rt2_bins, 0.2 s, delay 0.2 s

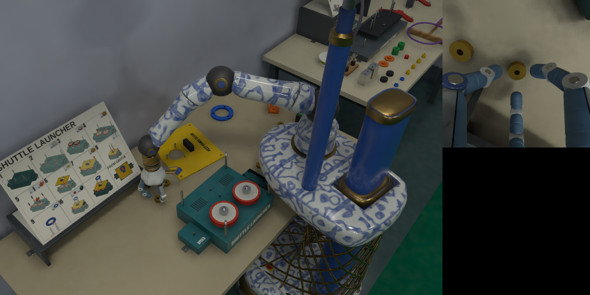R 365 483 777, 0 0 -100, -46 89 0, 43, tips 0 -29 146, 26 14 147, -25 15 147. Base. Camera -585 929 2022, 56 -44 -70, -62 -78 0

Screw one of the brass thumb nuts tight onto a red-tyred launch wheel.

0 128 128 124 128 128 128 203 128 130 128 126 127 128 130 127 128 128 128 128
